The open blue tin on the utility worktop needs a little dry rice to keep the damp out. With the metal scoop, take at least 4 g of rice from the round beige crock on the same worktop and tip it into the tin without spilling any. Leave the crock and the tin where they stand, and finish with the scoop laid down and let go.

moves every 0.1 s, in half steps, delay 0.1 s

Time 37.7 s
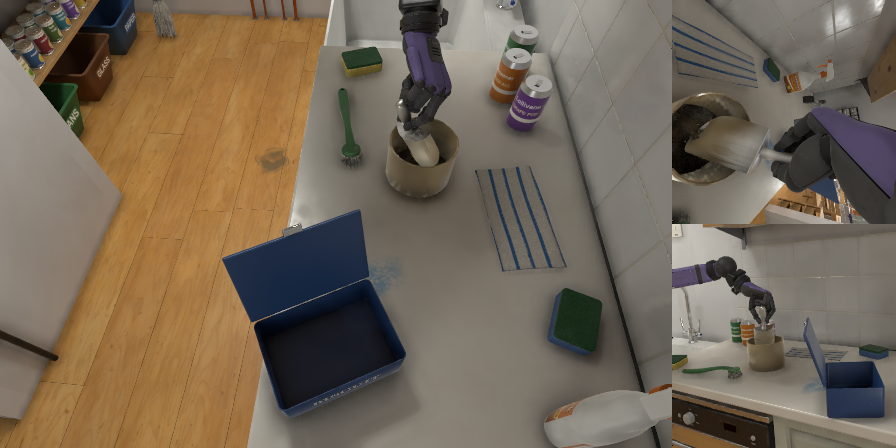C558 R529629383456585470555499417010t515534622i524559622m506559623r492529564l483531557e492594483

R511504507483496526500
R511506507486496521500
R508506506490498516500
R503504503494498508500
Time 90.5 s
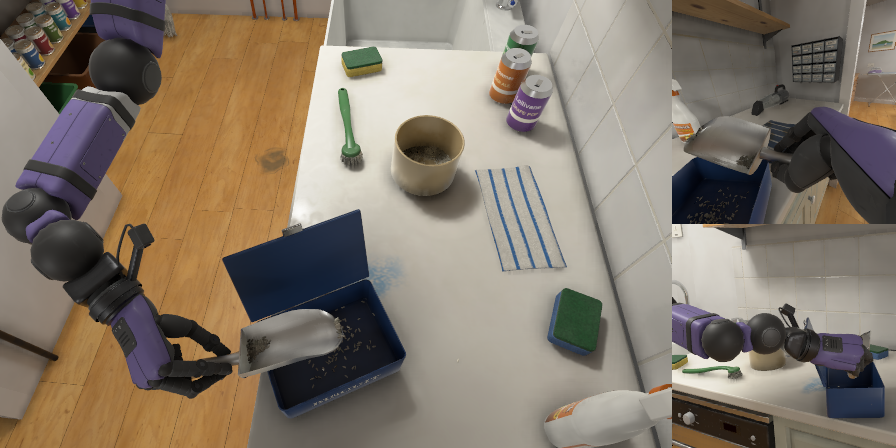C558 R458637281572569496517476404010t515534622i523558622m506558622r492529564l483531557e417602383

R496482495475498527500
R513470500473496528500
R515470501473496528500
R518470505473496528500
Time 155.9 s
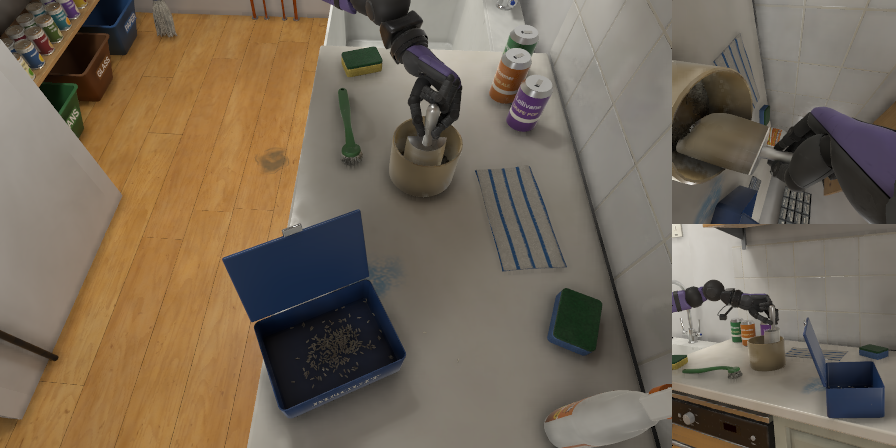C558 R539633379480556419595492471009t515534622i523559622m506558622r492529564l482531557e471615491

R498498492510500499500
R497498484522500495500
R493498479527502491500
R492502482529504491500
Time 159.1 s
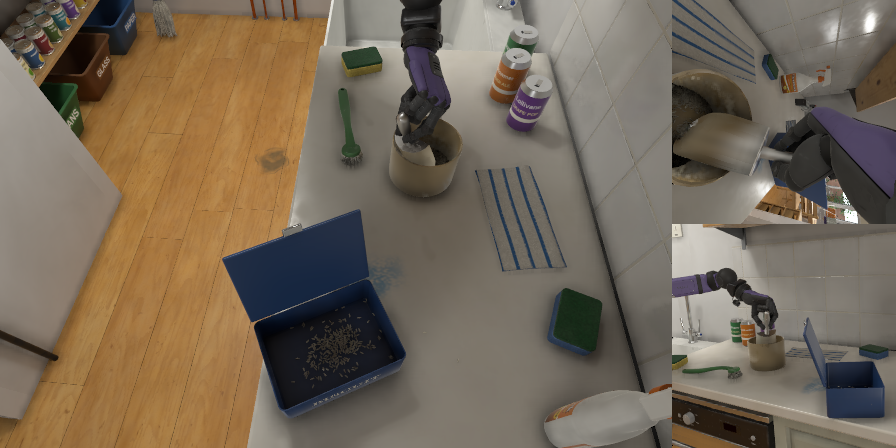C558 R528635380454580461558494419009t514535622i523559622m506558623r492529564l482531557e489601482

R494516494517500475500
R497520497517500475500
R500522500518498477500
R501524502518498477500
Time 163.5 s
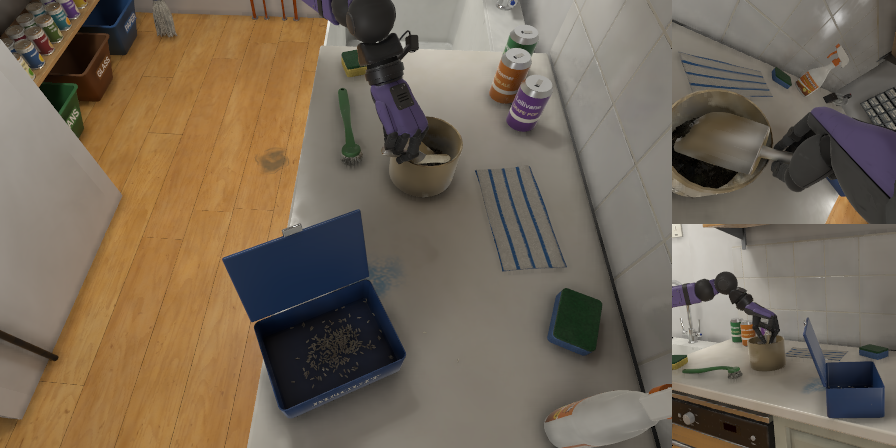C558 R527646379492599490556496417009t515535622i523559622m506558622r492529564l482531557e471608477

hold
hold
hold
hold
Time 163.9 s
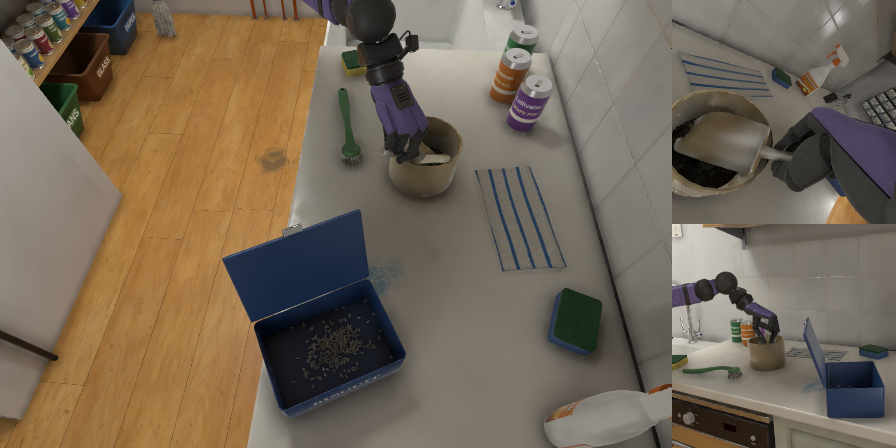C558 R527646379492599490556496417009t515535622i523559622m506558622r492529564l482531557e471608477

hold
hold
R501490502496502506500
R504480505492504509500
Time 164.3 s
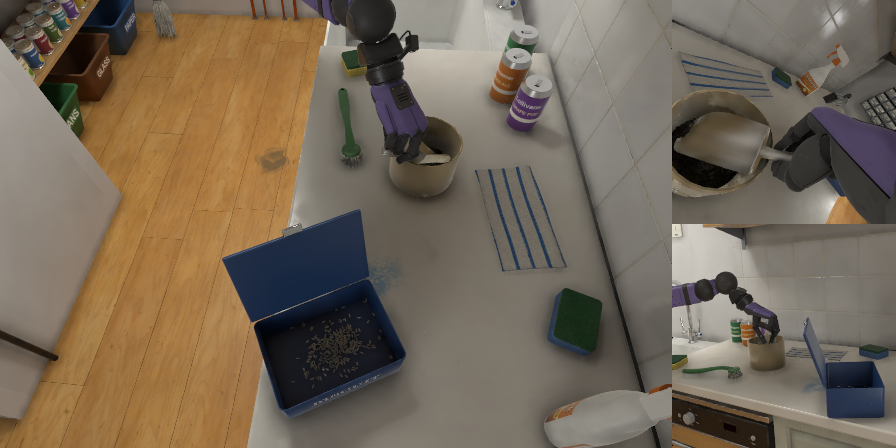C558 R527646379492599490556496417009t515535622i523559622m506558622r492529564l482531557e471608477

R509468510488502514500
R509464510485502520500
R516462510482502523500
R515464508481502525500
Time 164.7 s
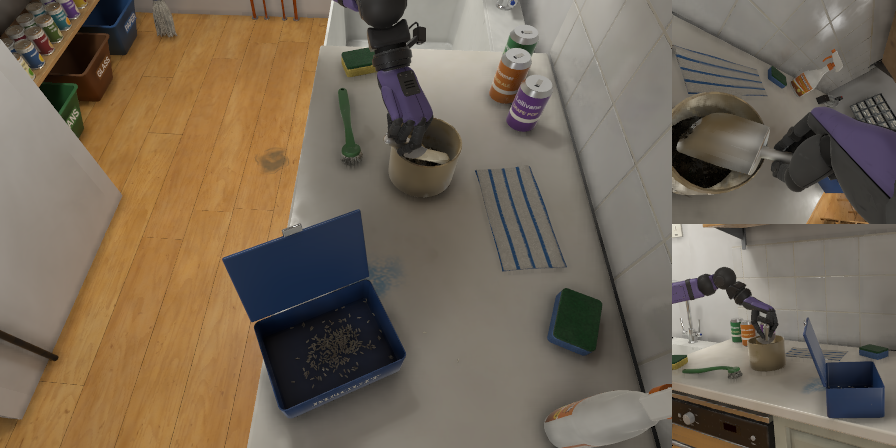C558 R528641380483597482555495417009t515534622i523559622m506558622r492529564l482531557e477607479

R513470508481500525500
R513474508481500525500
R511478507483500525500
R511480507484500522500
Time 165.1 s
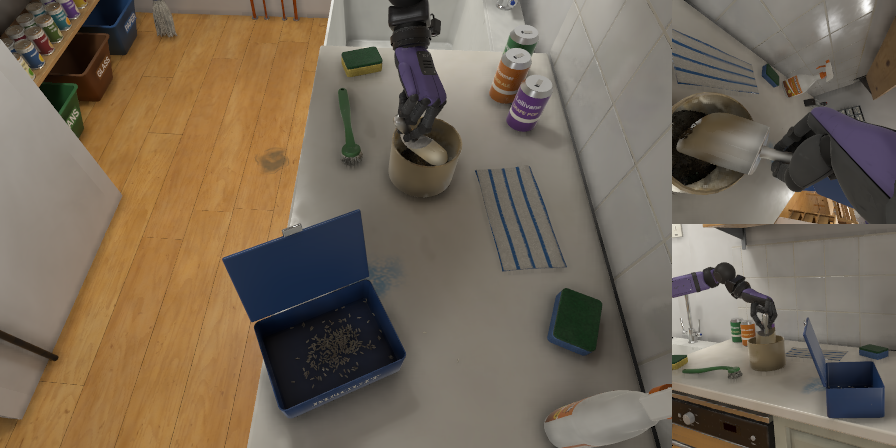C558 R530634381467589470555493417009t515534622i523559622m506558622r492529564l482531557e486603481

R508488506489500516500
R506492504491500511500
R503494501496500508500
hold
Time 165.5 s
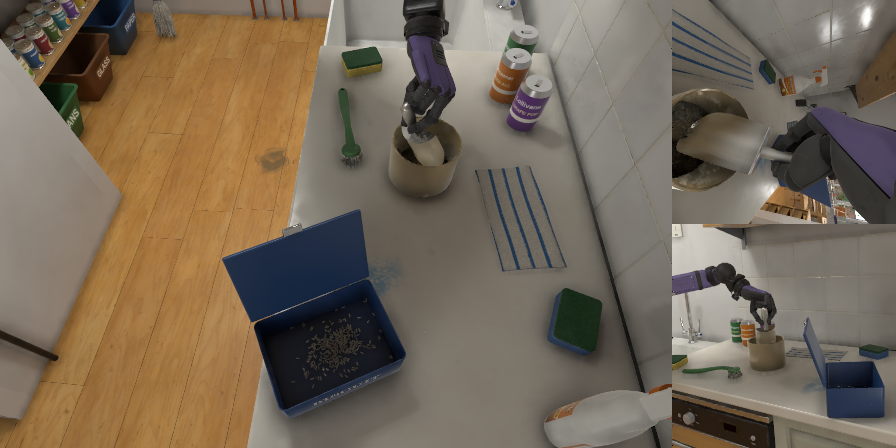C558 R531631382456581462556492418009t515534622i523559622m506558622r492529564l482531557e491601482

hold
hold
hold
hold
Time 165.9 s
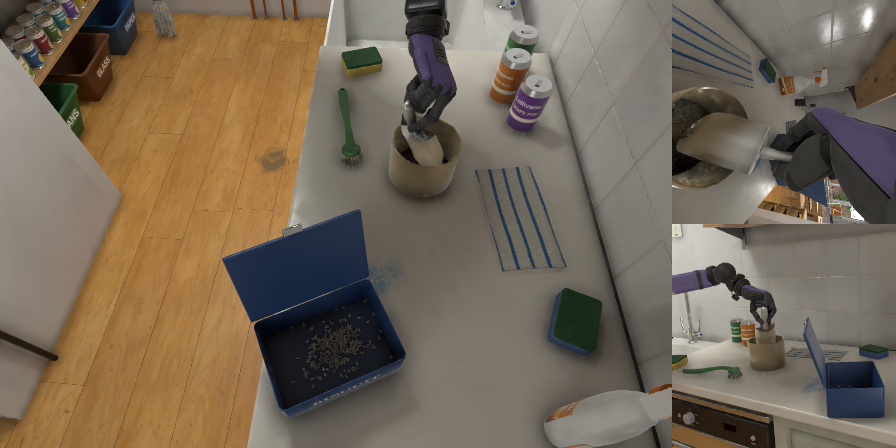C558 R531631382455581462557493418009t515534622i523559622m506558622r492529564l482531557e491600482

hold
hold
hold
hold
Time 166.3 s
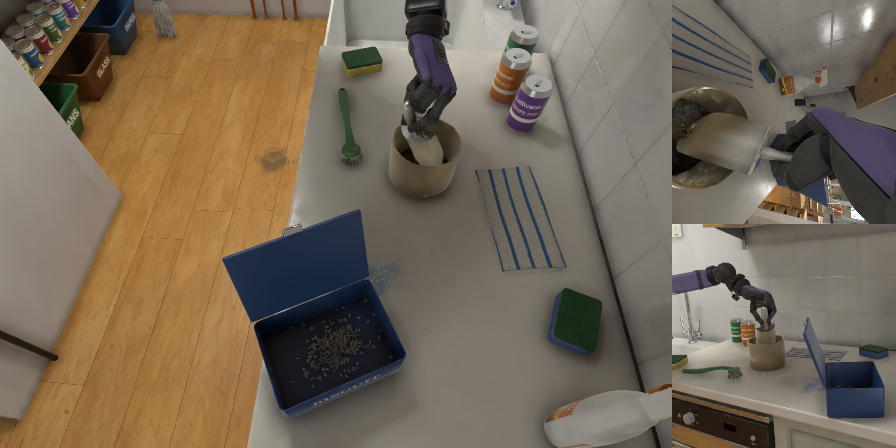C558 R531631382455581462557493418009t515534622i523559622m506558622r492529564l482531557e491600482

hold
hold
hold
hold
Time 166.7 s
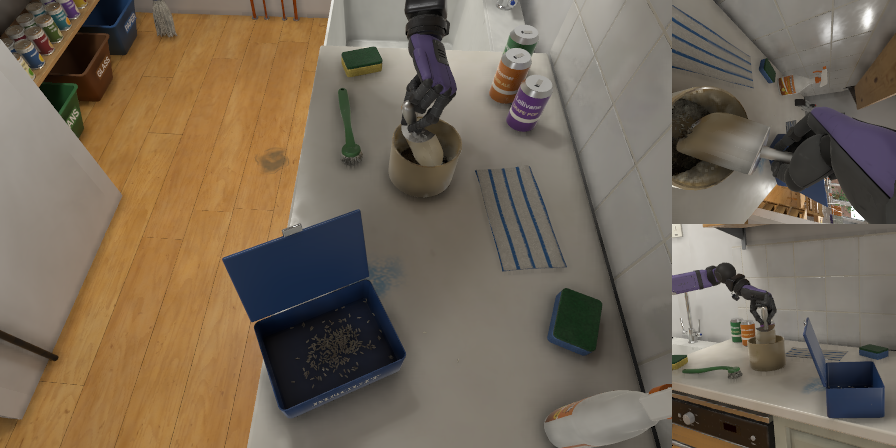C558 R531631382455581462557493418009t515534622i523559622m506558622r492529564l482531557e491600482

hold
hold
hold
hold
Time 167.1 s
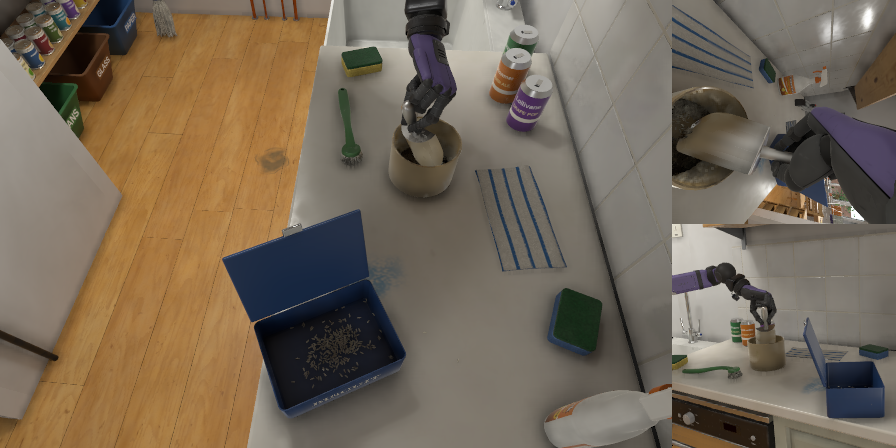C558 R531631382455581462557493418009t515534622i523559622m506558622r492529564l482531557e491600482

hold
hold
R502498506496500506500
R501494510489500512500
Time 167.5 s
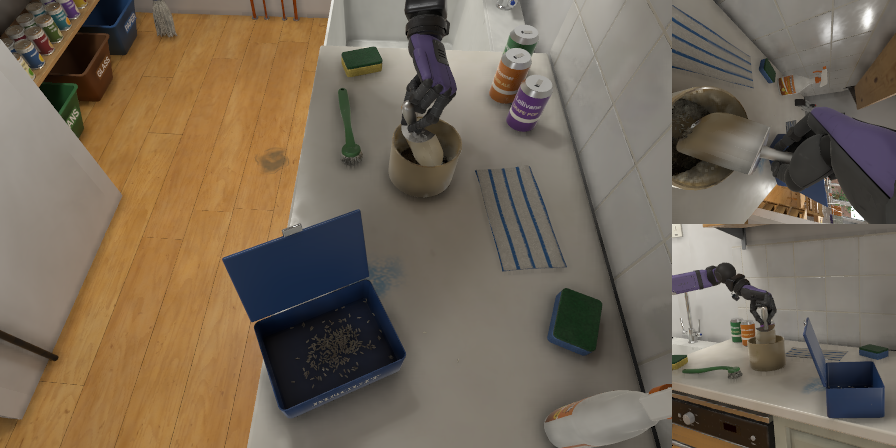C558 R531631382455581462557493418009t515534622i523559622m506558622r492529564l482531557e491600482

R504494520485502520500
R501494523483502525500
R504494526481500527500
R502500525483500525500
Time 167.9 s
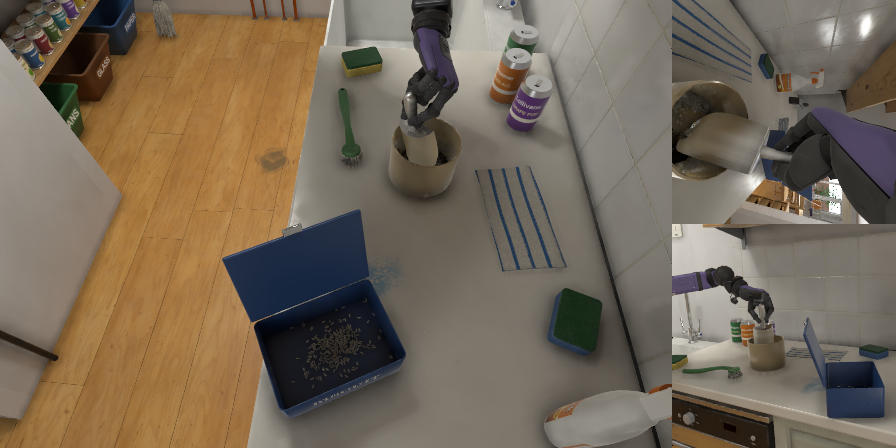C558 R531629385445570455557492418009t515534622i523559622m506558622r492529564l482531557e494600486

R503516516487502517500
R500530506
R496524493504500494500
R493510484513500483500
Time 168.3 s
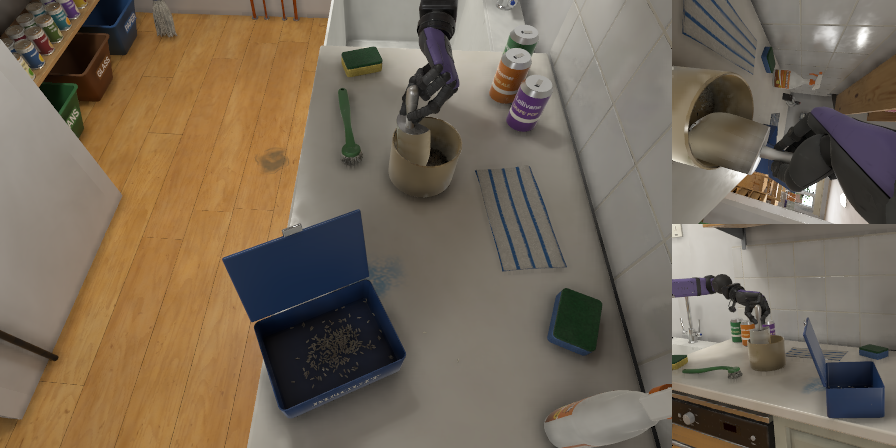C558 R531632389437559450557492418009t515534622i523559622m506558622r492529564l482531557e496600489

R490502476516500478500
R491504478518500477500
R491506478518502477500
R493508479517502475500
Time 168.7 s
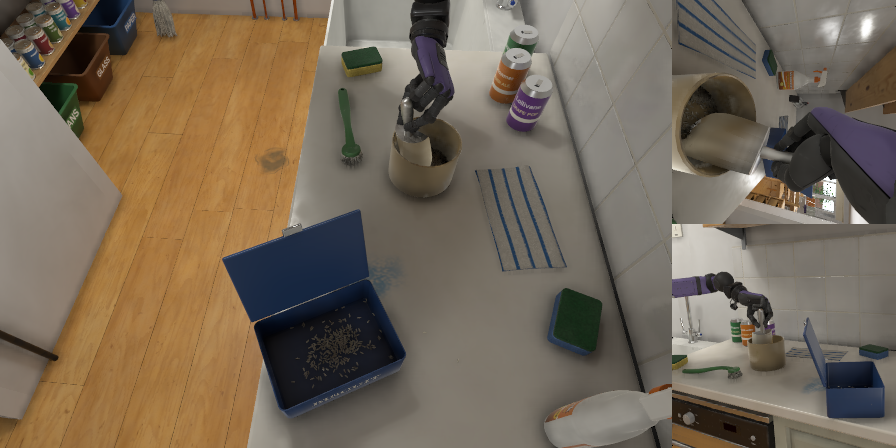C558 R530634385445571456556492418009t514534622i523559622m506558622r492529564l482531557e493601486

R497512484517502475500
R496514489516502478500
R502514493516500478500
R501516496514500479500
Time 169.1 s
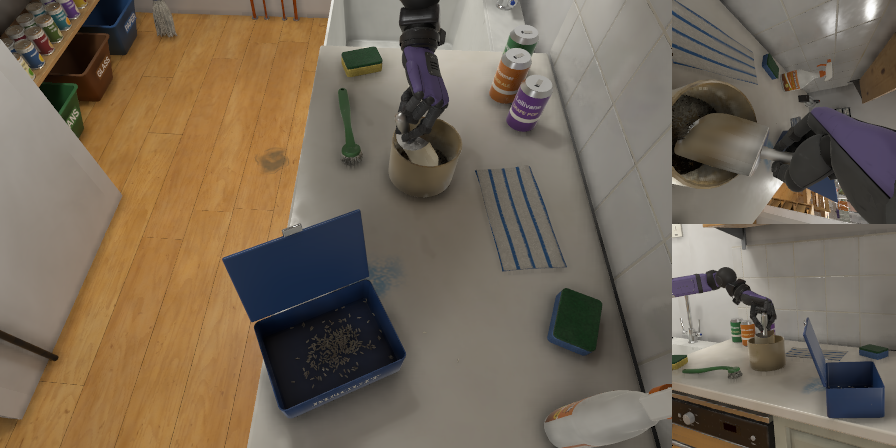C558 R529636382457584466554494416009t514534622i523559622m506558622r492529564l482531557e489601482

R499516496513500481500
R499514498513500483500
R497514499511500484500
R497516499511500484500
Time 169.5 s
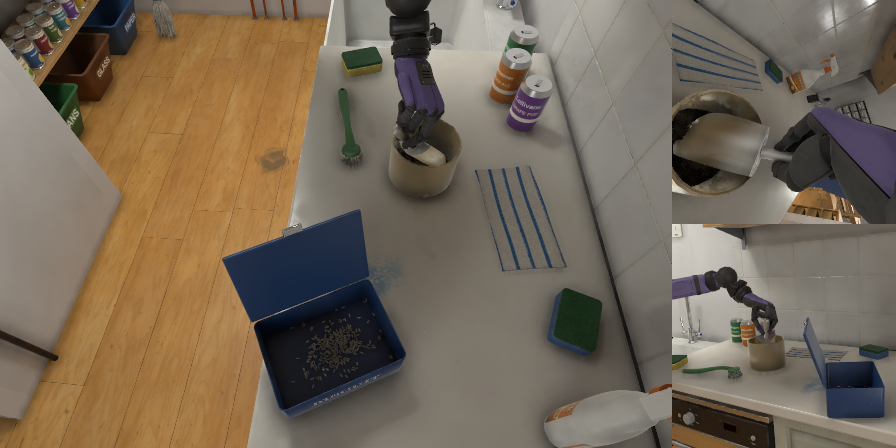C558 R530640381470592475553495415009t514534622i523559622m506558622r492529564l482531557e485603480

R495516497510500484500
R492514496508500487500
R492514496508500487500
R492512496508500487500
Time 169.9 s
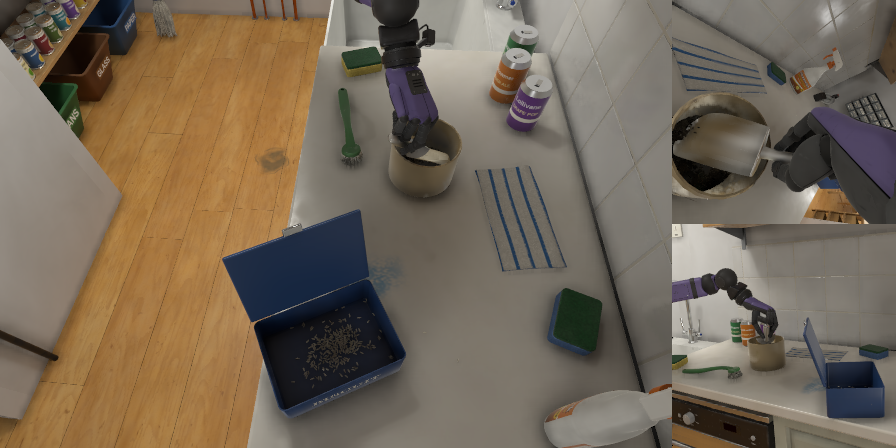C558 R529643381480596482552495415009t514534622i523559622m506558622r492529564l482531557e480606479

R493514498509498489500
R493514498509498489500
R495512497507500489500
R496512499505500490500t505518493i498487496m501493497
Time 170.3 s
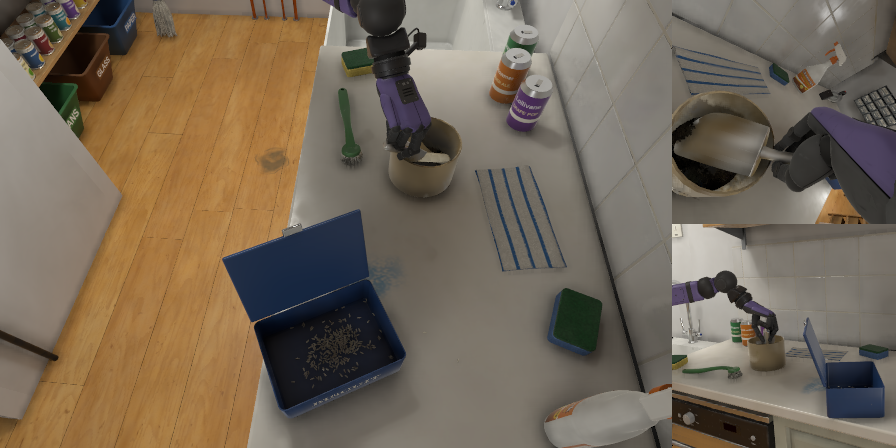C558 R528646380488599488552496415009t514534622i523559622m506558622r492529564l482531557e474608478

R498508501504500494500
hold
Rm499495498
hold
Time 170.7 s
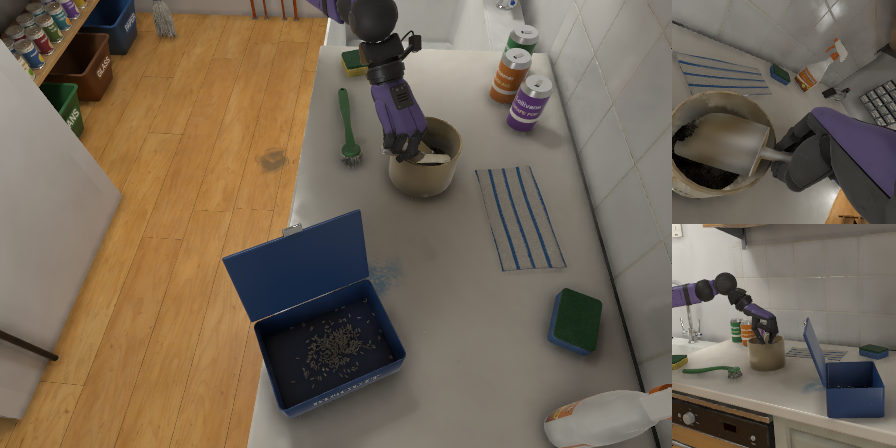C558 R527647380492599491552497415009t515534622i523558622m507558622r492529564l482531557e472608478

hold
hold
hold
hold
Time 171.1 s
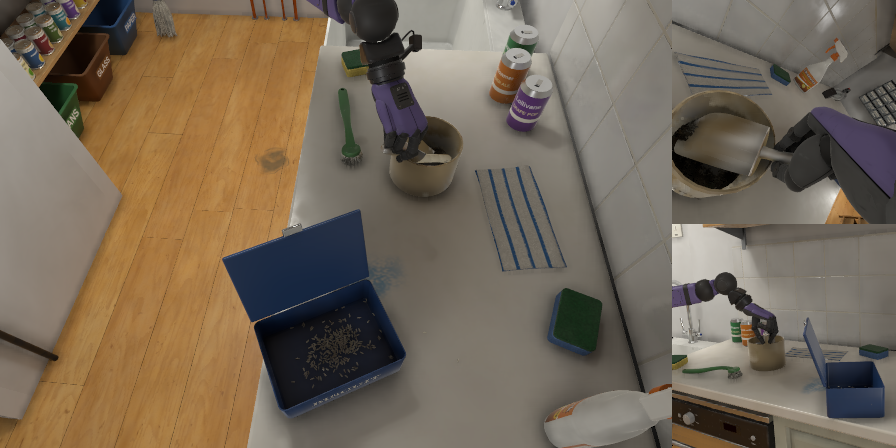C558 R527647380492599491552497415009t515534622i523558622m506558622r492529564l482531557e472608478

hold
R497502499
hold
hold
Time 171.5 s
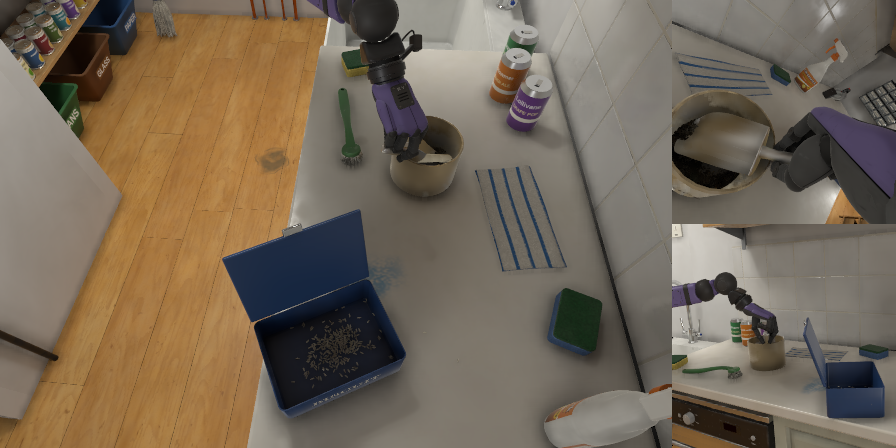C558 R528647380493599491552497415009t515534622i523558622m506557622r492529564l482531557e472608478

hold
hold
hold
hold
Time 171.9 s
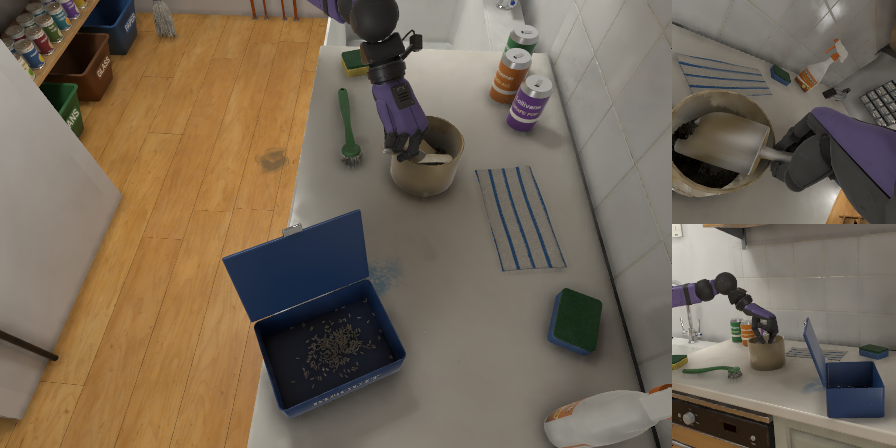C558 R528647380493599491552497415009t516534622i523558622m506557622r492529564l482531557e472608478

hold
hold
hold
hold
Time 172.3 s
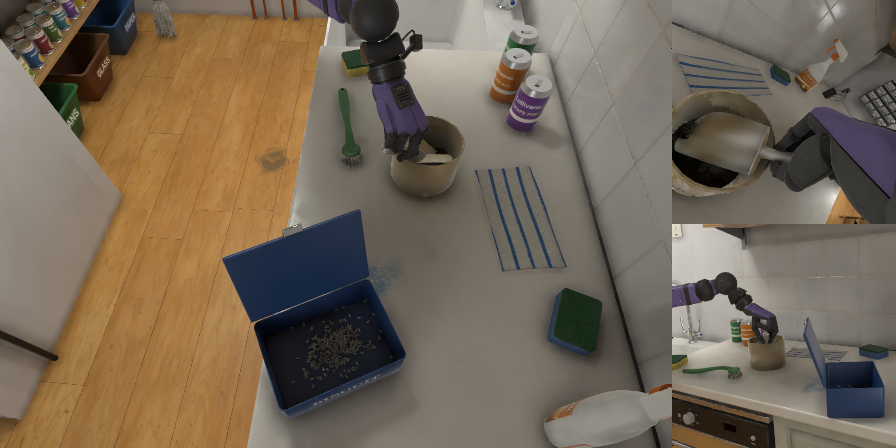C558 R528647380493599491552497415009t516534622i523558622m506557622r492529564l482531557e472608478

hold
hold
hold
hold
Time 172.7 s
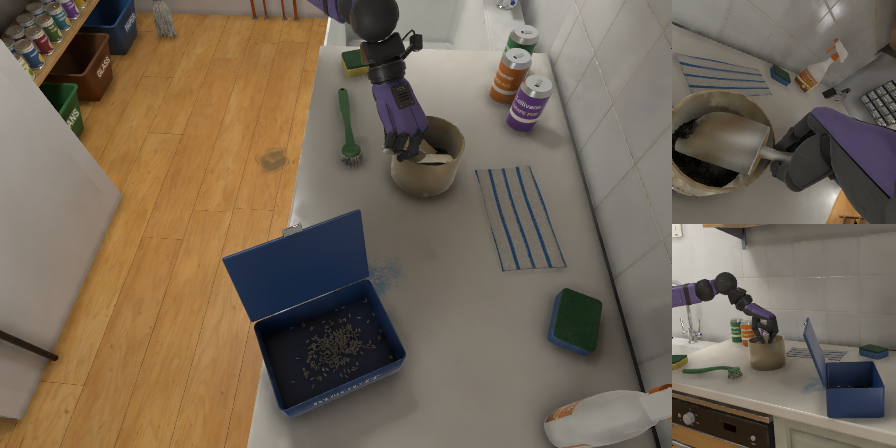C558 R528647380493599491552497415009t516534622i523558622m506557622r492529564l482531557e472608478

hold
hold
hold
hold
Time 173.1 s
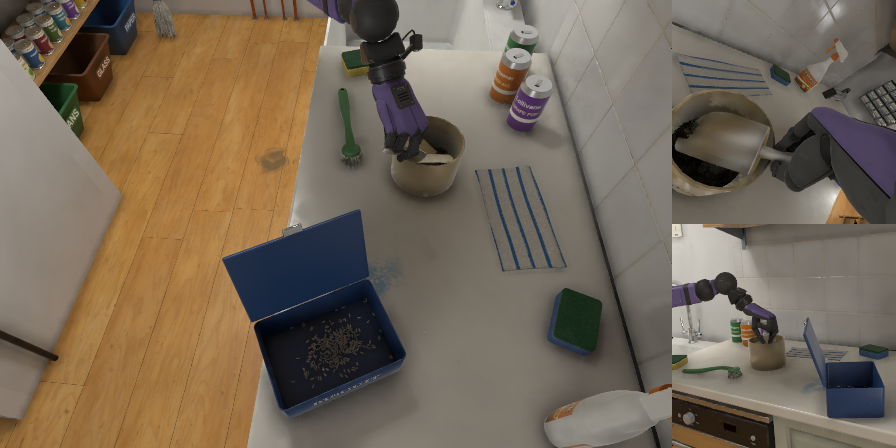C558 R528647380493599491552497415009t516534622i523558622m506557622r492529564l482531557e472608478

hold
hold
hold
hold
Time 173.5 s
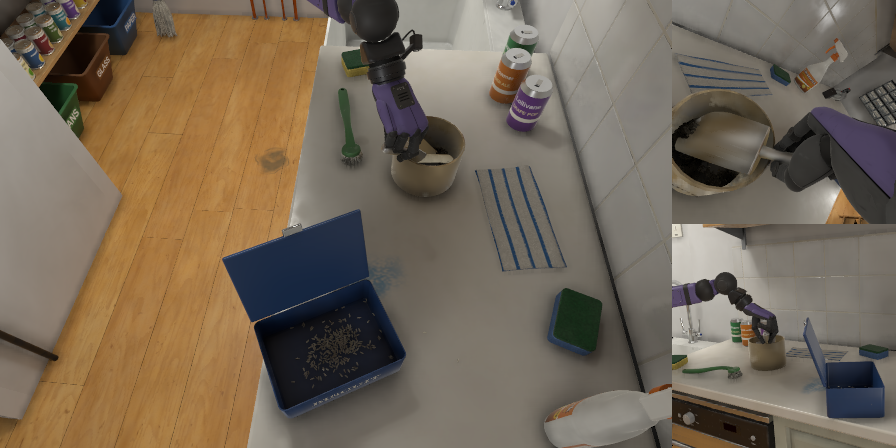C558 R528647380493599491552497415009t516534622i523558622m506557622r492529564l482531557e472608478

Rt502519493
hold
hold
hold
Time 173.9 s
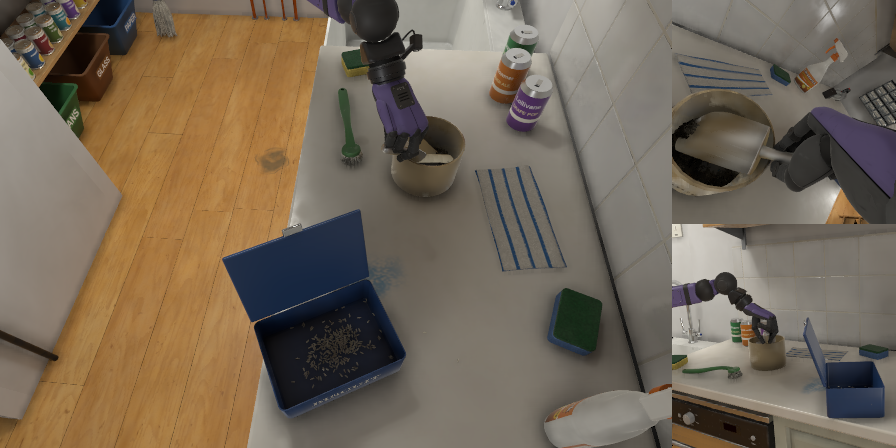C558 R528647380493599491552497415009t516534622i523558622m506557622r492529564l482531557e472608478

hold
hold
hold
hold
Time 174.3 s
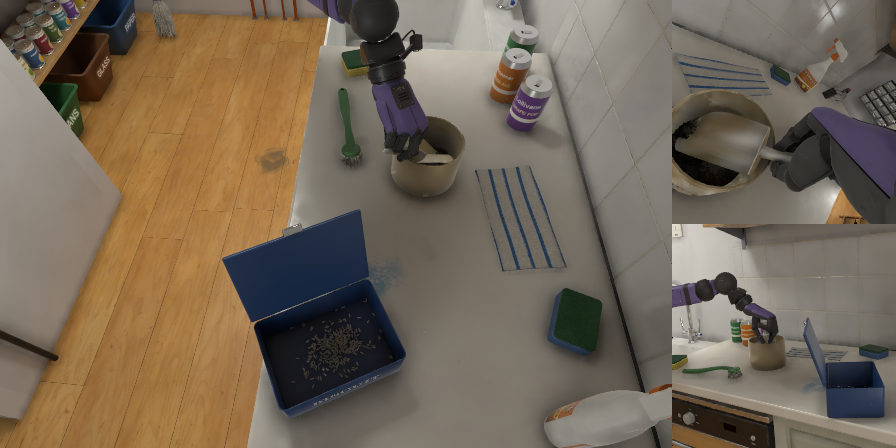C558 R528647380493599491552497415009t516534622i523558622m506557622r492529564l482531557e472608478

hold
R496504501501502497500
R496504501505506496500
R494504500508506493500
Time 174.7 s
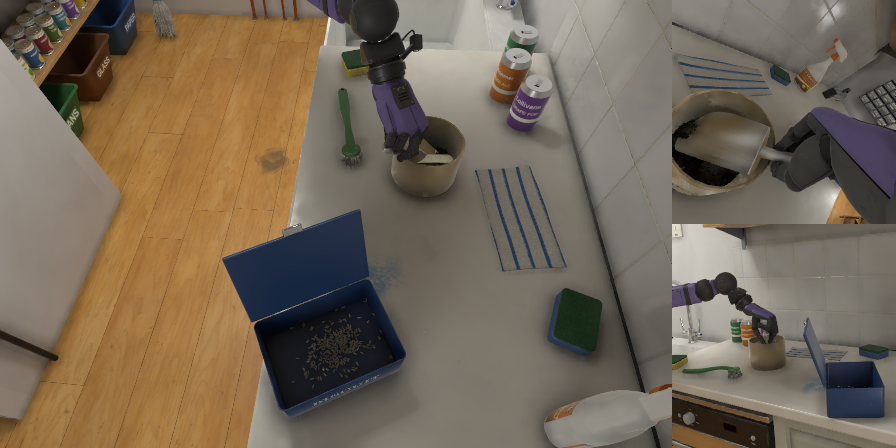C558 R528647380493599492552496414009t515534622i523558622m506557622r492529564l482531557e472608478

R493498498508502491500
R493486498506500492500
R495472497504500494500
R498466494506500492500
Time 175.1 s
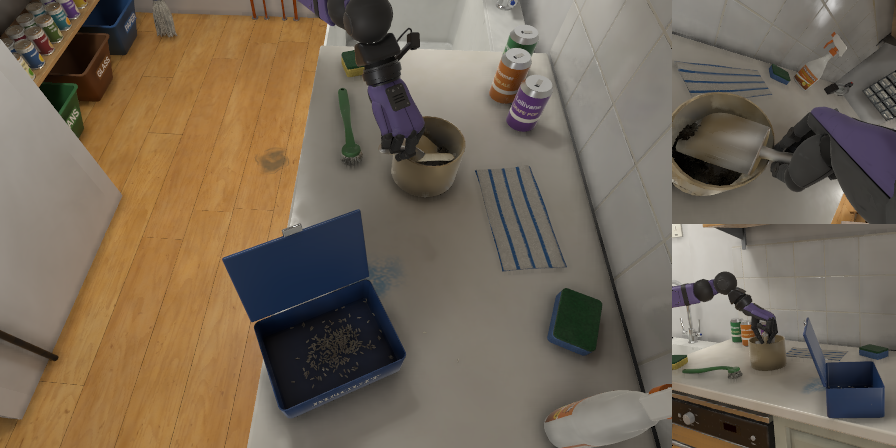C558 R527646381498600497549498413009t515533622i523558622m506557622r492529564l482531557e470608476

R496470493506502487500
R487484492511502484500
R484496495515504480500t504521491i498489496m500496498
R479502494515506476500
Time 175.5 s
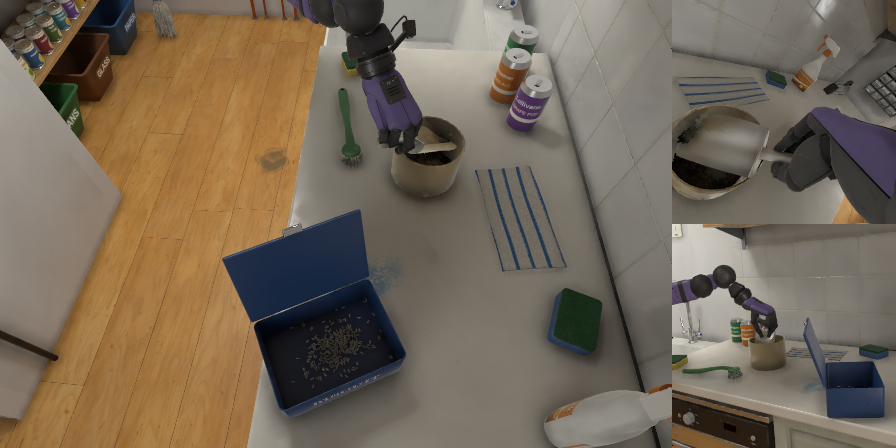C558 R526641380506600502549499413009t514533622i523557622m506557622r492529564l482531557e466607473

R479508499517508474500
R471510495517508469500
R467510490515508468500
R465510488514506466500
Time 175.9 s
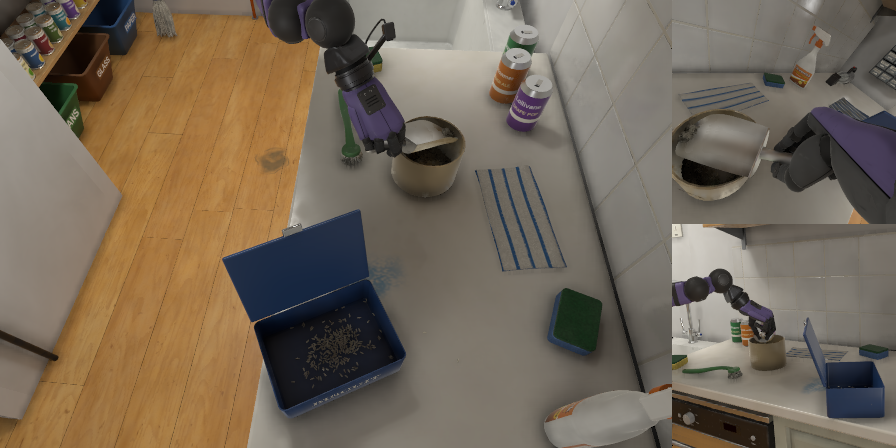C558 R522642380524596512544500410009t514533622i523557622m507557622r492529564l482531557e458606467

R470510491514506464500
R468510493514508464500
R469512495513508462500
R472512497513508462500
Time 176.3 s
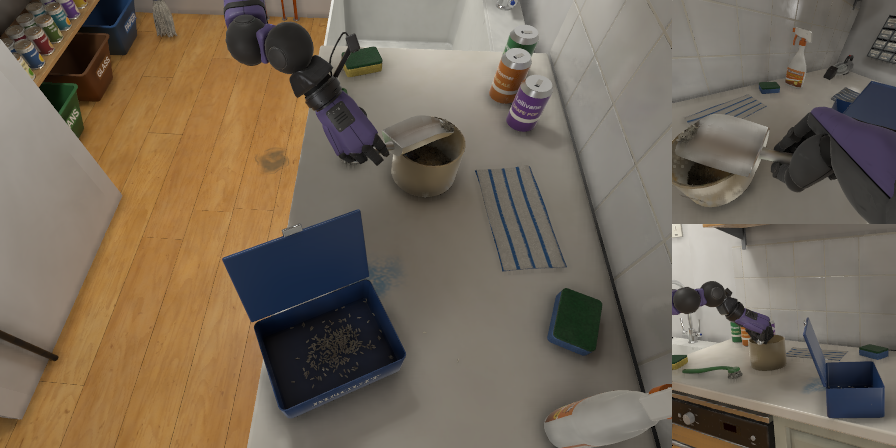C558 R516644378547586518539498408009t514533622i523557622m507557622r492529564l482531557e450605465

R476510497513508462500
R482510502514510464500
R485510505514510464500
R490510508514510466500
